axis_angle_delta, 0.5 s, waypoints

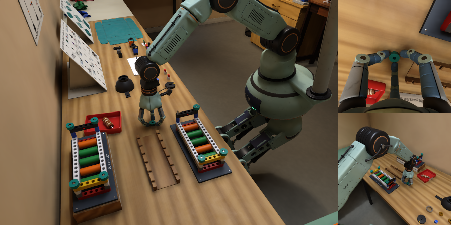R 546 81 13, 0 0 -100, 19 98 0, 29, tips 0 -23 147, 20 11 147, -20 11 147. Base. Camera 647 838 683, -17 -75 -64, -97 25 -3

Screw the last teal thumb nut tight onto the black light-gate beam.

position: 0.0 0.0 -0.3; rotation: 0.08 -1.00 -0.03 0.1; gripper: 0.6; thumb: 0.0 1.2 -0.3; index: -1.4 -0.9 -0.5; middle: 1.4 -0.9 -0.5
base: 0.0 0.0 0.0
